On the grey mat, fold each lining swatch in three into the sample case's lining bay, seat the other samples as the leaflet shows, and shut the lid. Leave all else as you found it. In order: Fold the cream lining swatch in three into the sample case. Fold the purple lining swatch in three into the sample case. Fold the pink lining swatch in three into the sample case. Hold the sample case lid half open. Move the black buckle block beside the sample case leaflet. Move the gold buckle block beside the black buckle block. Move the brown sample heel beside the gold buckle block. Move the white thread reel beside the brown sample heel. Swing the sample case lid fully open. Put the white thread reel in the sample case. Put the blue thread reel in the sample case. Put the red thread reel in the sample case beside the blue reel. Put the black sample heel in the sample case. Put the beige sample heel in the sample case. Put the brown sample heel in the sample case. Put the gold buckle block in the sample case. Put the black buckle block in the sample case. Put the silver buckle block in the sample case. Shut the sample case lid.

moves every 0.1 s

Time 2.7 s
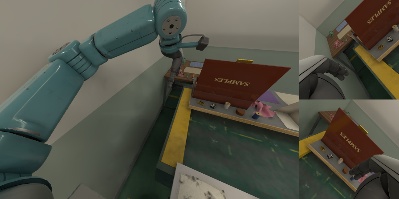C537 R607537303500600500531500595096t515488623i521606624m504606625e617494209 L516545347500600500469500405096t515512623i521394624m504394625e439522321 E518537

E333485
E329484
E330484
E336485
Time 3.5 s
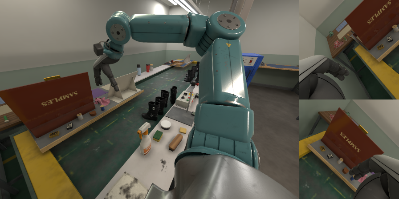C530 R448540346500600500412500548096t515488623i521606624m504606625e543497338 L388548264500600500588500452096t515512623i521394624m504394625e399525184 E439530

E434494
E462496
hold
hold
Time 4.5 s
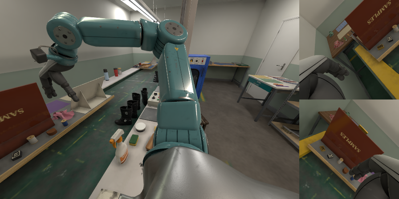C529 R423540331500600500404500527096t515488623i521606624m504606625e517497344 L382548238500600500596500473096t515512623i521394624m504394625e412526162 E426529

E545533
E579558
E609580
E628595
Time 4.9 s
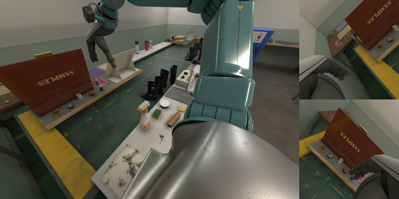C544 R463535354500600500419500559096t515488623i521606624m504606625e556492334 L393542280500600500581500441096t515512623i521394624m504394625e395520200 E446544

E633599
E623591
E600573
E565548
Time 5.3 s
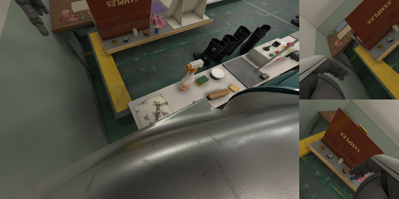C566 R530528362500600500459500591096t515488623i521606624m504606625e600485299 L432536333500600500541500409096t515512623i521394624m504394625e394513262 E476566

hold
hold
hold
hold
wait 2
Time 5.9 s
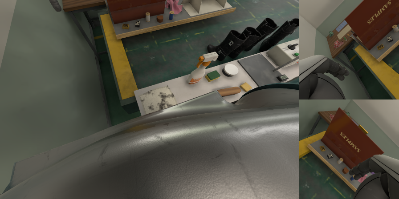C569 R539527361500600500466500594096t515488623i521606624m504606625e605484292 L440535339500600500535500406096t515512623i521394624m504394625e396513271 E480569

hold
E490493
E467478
E435457
E403437
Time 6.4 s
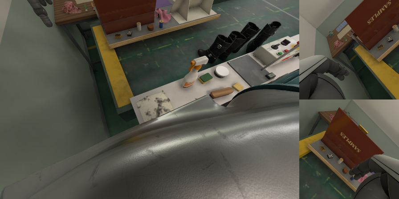C564 R524528363500600500454500589096t515488623i521606624m504606625e597485303 L428536329500600500546500411096t515512623i521394624m504394625e392514257 E473564

E377420
E362410
E358407
E366412
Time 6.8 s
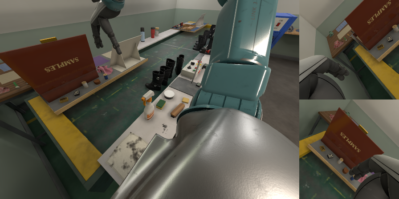C543 R451535349500600500414500550096t515488623i521606624m504606625e545492339 L389543269500600500586500450096t515512623i521394624m504394625e398520189 E440543

E385425
E414444
E449467
hold
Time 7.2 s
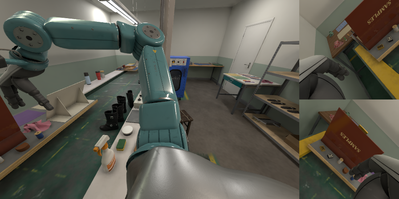C527 R406541316500600500401500510096t515488623i521606624m504606625e496498345 L382549217500600500600500490096t515512623i521394624m504394625e424526148 E416527

hold
hold
hold
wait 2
B499500500
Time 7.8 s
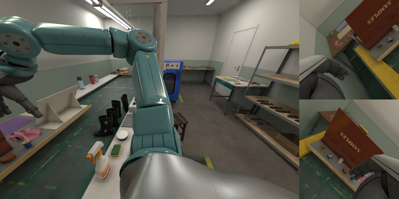C526 R404541313500600500400500507096t515488623i521606624m504606625e493498345 L383549213500600500600500493096t515512623i521394624m504394625e427527145 E414526

B492498500
B478493500
B464489500
B453486500
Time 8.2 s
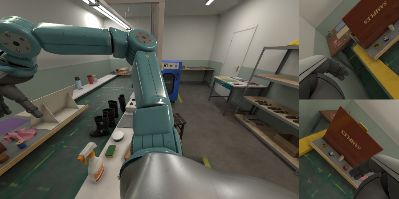C526 R404541313500600500400500507096t515488623i521606624m504606625e491498344 L383549213500600500600500493096t515512623i521394624m504394625e425527145 E414526

B448485500
B450485500
B457487500
B469491500
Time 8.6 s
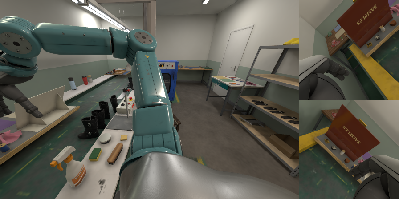C526 R404541313500600500400500507096t515488623i521606624m504606625e490498344 L383549213500600500600500493096t515512623i521394624m504394625e424527145 E414526

B483495500
hold
hold
B501500500
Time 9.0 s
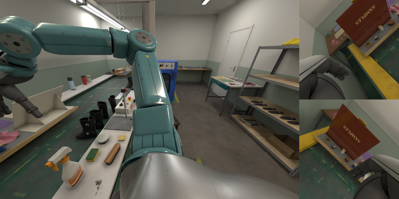C526 R404541313500600500400500507096t515488623i521606624m504606625e494498345 L383549213500600500600500493096t515512623i521394624m504394625e428527145 E414526

B498499500
B496499500
B495499500
B494498500
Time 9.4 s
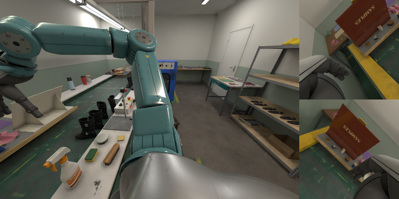C526 R404541313500600500400500507096t515488623i521606624m504606625e493498345 L383549213500600500600500493096t515512623i521394624m504394625e427527145 E414526

B494498500
B493498500
B492498499
B492498500
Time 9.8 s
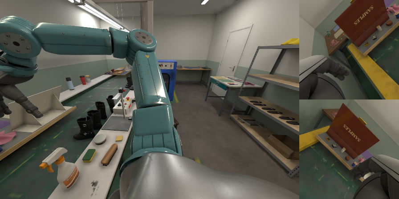C526 R404541313500600500400500507096t515488623i521606624m504606625e492498345 L383549213500600500600500493096t515512623i521394624m504394625e426527145 E414526

B492498500
B491497500
B491497500
B491497500
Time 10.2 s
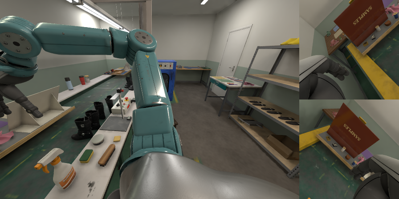C526 R404541313500600500400500507096t515488623i521606624m504606625e492498344 L383549213500600500600500493096t515512623i521394624m504394625e426527145 E414526

B490497500
B490497500
B490497500
B490497500
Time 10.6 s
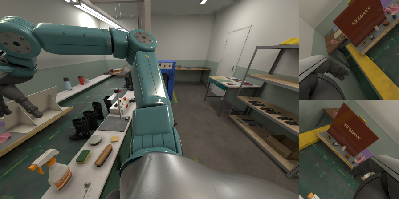C526 R404541313500600500400500507096t515488623i521606624m504606625e492498345 L383549213500600500600500493096t515512623i521394624m504394625e426527145 E414526

B490497500
B490497500
B490497500
B491497500
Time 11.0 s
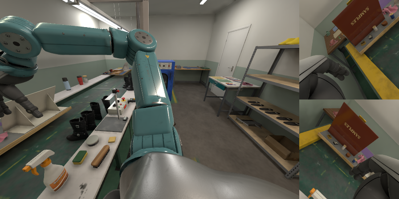C526 R404541313500600500400500507096t515488623i521606624m504606625e492498345 L383549213500600500600500493096t515512623i521394624m504394625e426527145 E414526

B491498500
B491498500
B492498500
B493497500
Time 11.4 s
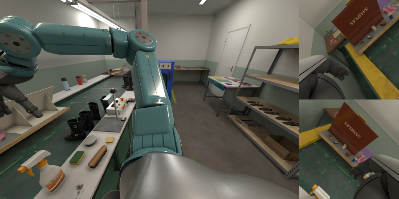C526 R404541313500600500400500507096t515488623i521606624m504606625e492498345 L383549213500600500600500493096t515512623i521394624m504394625e426527145 E414526

B493498500
B494498500
B494498500
B495499500
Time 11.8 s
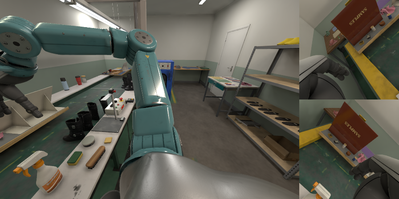C526 R404541313500600500400500507096t515488623i521606624m504606625e493498345 L383549213500600500600500493096t515512623i521394624m504394625e426527145 E414526

B496499500
B497499500
B498499500
hold
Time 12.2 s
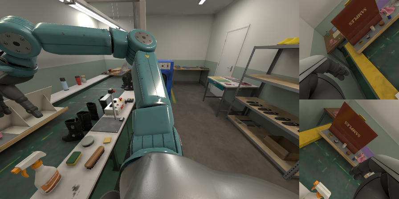C526 R404541313500600500400500507096t515488623i521606624m504606625e493498345 L383549213500600500600500493096t515512623i521394624m504394625e427527145 E414526

hold
hold
hold
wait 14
R500500501
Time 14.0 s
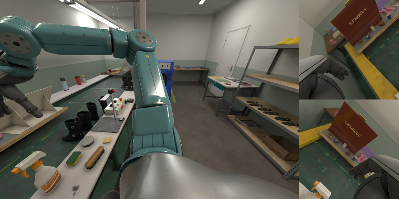C526 R404541313500600500400500507096t515488623i521606624m504606625e493498345 L383549213500600500600500493096t515512623i521394624m504394625e427527145 E414526

R501501504
R503503510501501500500
R505505517503502501500
R507508524504502501500e512508508
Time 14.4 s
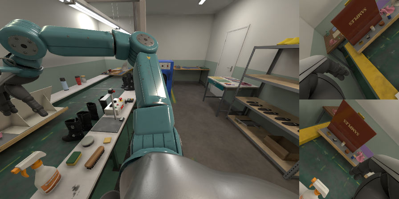C526 R405542317499600502400499509096t515488623i521606624m504606625e495500347 L383549213500600500600500493096t515512623i521394624m504394625e427527145 E414526

R509511530504502501500e515511510
R511515534505502501500e517515513
R513520536506502500500e518519514
R515525535506501500500e518524515
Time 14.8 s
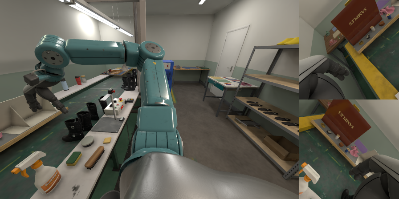C526 R409549331498600509401497511096t515488623i521606624m504606625e502507352 L383549213500600500600500493096t515512623i521394624m504394625e427527145 E414526

R515530531506499500500e517530516
R514535525505497499500e515533516
R512539518505495499500e511536514
R507540510506494500500e506540513
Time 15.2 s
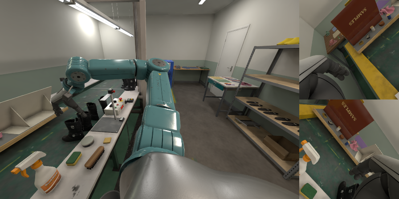C526 R415564343498599516400497507096t515488623i521606624m504606625e509522359 L383549213500600500600500493096t515512623i521394624m504394625e427527145 E414526

R500539500505493502500e499543511
R493537490505491504500e493545509
R487533478505488505500e486544507
R483528466506486506500
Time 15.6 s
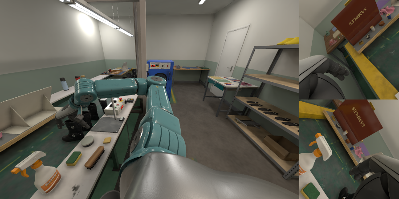C526 R412579339490597523401491493096t515488623i521606624m504606625e506540363 L383549213500600500600500493096t515512623i521394624m504394625e427527145 E414526

R480523456507483508500e472538500
R478516447508481510500e469534497
R478505439509479512500e462526493
R481499435509479513500e461520491
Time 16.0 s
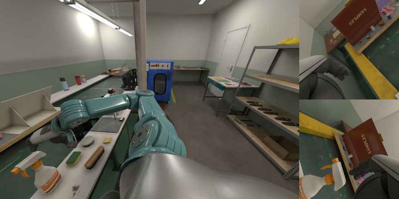C526 R402586317469591529409480464096t515488623i521606624m504606625e492555362 L383549213500600500600500493096t515512623i521394624m504394625e427527145 E414526

R484493433508480514500e458515487
R487489439501490512500e457510485
R490487457490505508500e462508484
R491488475482514505500e472508486
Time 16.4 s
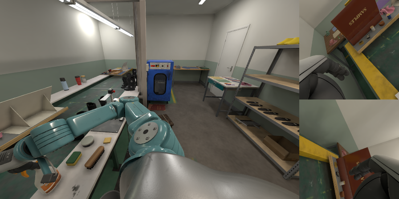C526 R396581292451583525419466453096t515488623i521606624m504606625e474560355 L383549213500600500600500493096t515512623i521394624m504394625e427527145 E414526

R492490485480517503500e478507488
R493490489481517503500e481506489
R494490490482515504500e484506489
R496491491484512504500e487505490
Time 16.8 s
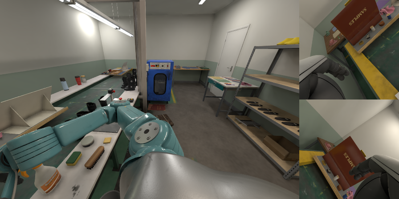C526 R393577286451586512413452485096t515488623i521606624m504606625e466563350 L383549213500600500600500493096t515512623i521394624m504394625e427527145 E414526

R497492493487510503500e489504491
R497493494490508502500e490502493
R498495496493506502500
R499497498496503502500
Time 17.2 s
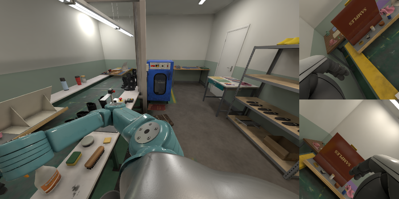C526 R391574283448586505415448504096t515488623i521606624m504606625e462564347 L383549213500600500600500493096t515512623i521394624m504394625e427527145 E414526

R500499499498501501500
R500500500
hold
hold
hold
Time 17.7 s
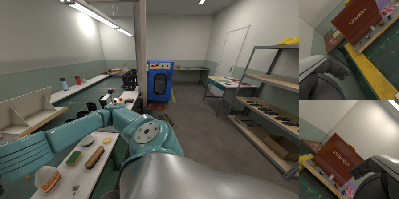C526 R391573283448585504415448506096t515488623i521606624m504606625e462565347 L383549213500600500600500493096t515512623i521394624m504394625e427527145 E414526

L498504497500500501500
L495512492500500504500e499515491
Re500500500 L492521486501499507500e500525484
L490527481502499510500e502533479
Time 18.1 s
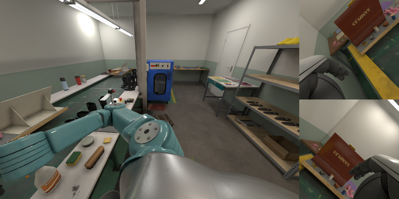C526 R391573283448585504415448506096t515488623i521606624m504606625e462565347 L380555209493600501600508494096t515512623i521394624m504394625e427532141 E414526

L491531477501499513500e506540473
L495532473501499515500e512542468
L501530472501500516500e517542468
L507525473501500517500e522540468
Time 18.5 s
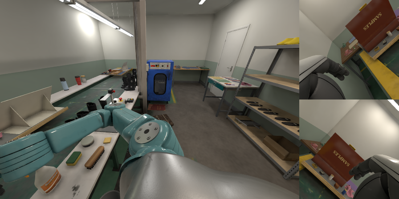C526 R391573283448585503415448506096t515488623i521606624m504606625e462565347 L378568198470595502595530495096t515512623i521394624m504394625e432550129 E414526

L512520475501500516500e525535470
L514514479501501515500e526528473
L515508484500501513500e523521479
L513504488500500509500e517514486
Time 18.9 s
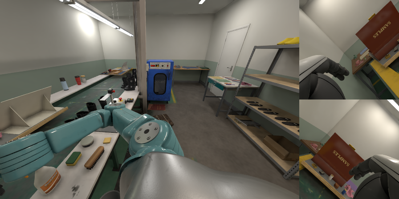C526 R391574283448585503415448506096t515488623i521606624m504606625e461565346 L382573190453588504588547494096t515512623i521394624m504394625e441562117 E414526

L499500499500500500500
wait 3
L500500499
hold
R500500499 E511500
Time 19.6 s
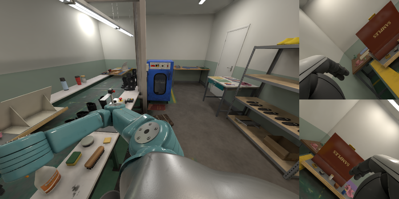C526 R391573283448585504415448506096t515488623i521606624m504606625e462565347 L382573191453588504588547494096t515512623i521394624m504394625e441562118 E414526

E533500
E562500
E592500
E619500
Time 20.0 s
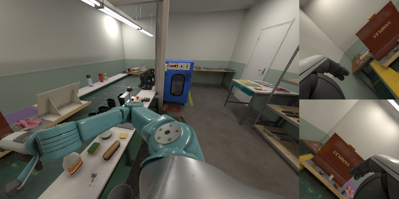C526 R406574306450585515419448525096t515488623i521606624m504606625e489565352 L377573218456588514585547475096t515512623i521394624m504394625e418562134 E427526

E640500
E654500
E660500
E658500
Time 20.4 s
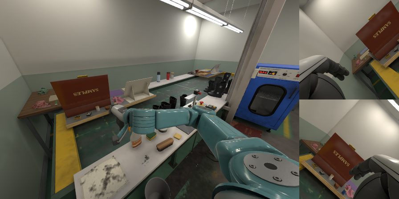C526 R473574347469585542450448569096t515488623i521606624m504606625e567565334 L396573295473588538552547429096t515512623i521394624m504394625e379562203 E464526

E649500
E632500
E609500
E579500
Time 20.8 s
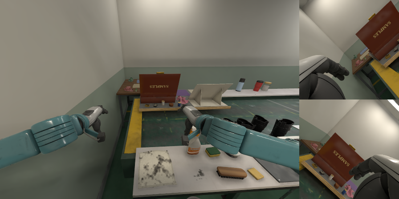C526 R547574342499585552499448585096t515488623i521606624m504606625e616565277 L454573343500588547502547412096t515512623i521394624m504394625e386562277 E499526

E547500
hold
hold
hold
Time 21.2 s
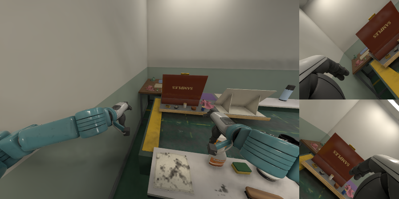C526 R564574333507585552512448584096t515488623i521606624m504606625e623565258 L473573349507588546488547412096t515512623i521394624m504394625e396562295 E508526

hold
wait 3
E489501
E467503
E438505
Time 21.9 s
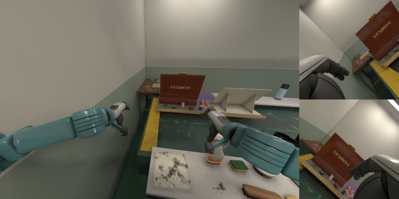C526 R560573336505585552508448585096t515488623i521606624m504606625e621565264 L468573347505588546492547412096t515512623i521394624m504394625e393562290 E506526

E408508
E381511
E360513
E346514
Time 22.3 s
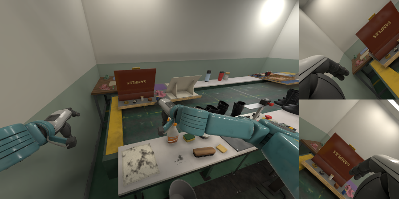C529 R504572351481585549469448579096t515488623i521606624m504606625e592564315 L417572319483588544533547418096t515512623i521394624m504394625e376561234 E479529

E340514
E342514
E351514
E368512
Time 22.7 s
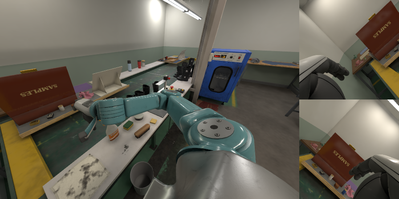C532 R424571324454585525425448541096t515488623i521606624m504606625e515562353 L378570244459588523578547458096t515512623i521394624m504394625e401559153 E439532

E391510
E420507
E453504
hold
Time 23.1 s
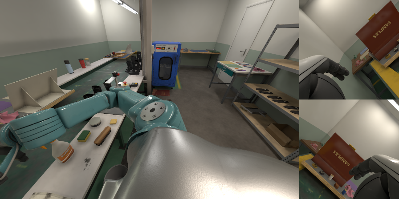C534 R393570287448585505415448508096t515488623i521606624m504606625e465562348 L381570195454588505588547492096t515512623i521394624m504394625e438559120 E416534

hold
hold
hold
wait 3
B500500497
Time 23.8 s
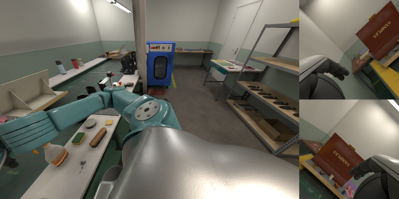C534 R391570284448585504415448506096t515488623i521606624m504606625e462562347 L382570192453588504588547494096t515512623i521394624m504394625e441558119 E414534

B500500491
B501499484
B501499477
B501498471
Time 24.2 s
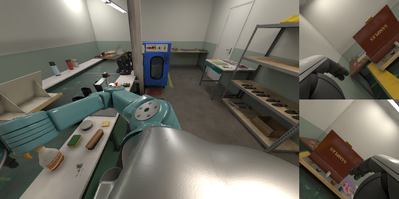C534 R391570284448585504415448506096t515488623i521606624m504606625e462562348 L382570191454588504588547494096t515512623i521394624m504394625e441558119 E414534

B502498465
B502498459
B502498453
B502498447
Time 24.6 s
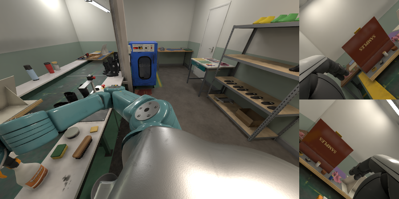C534 R391570284448585504415448506096t515488623i521606624m504606625e462562348 L382570192454588504588547494096t515512623i521394624m504394625e442558119 E414534

B502497442
B503497438
B503497434
B503497430
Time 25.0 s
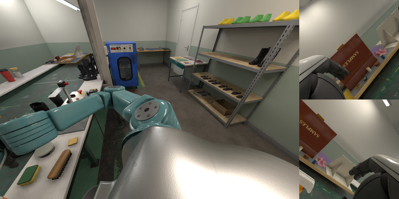C534 R391570284448585504415448506096t515488623i521606624m504606625e462562348 L382570192454589504588547494096t515512623i521394624m504394625e441558119 E414534

B503496427
B503496424
B503496421
B504497420
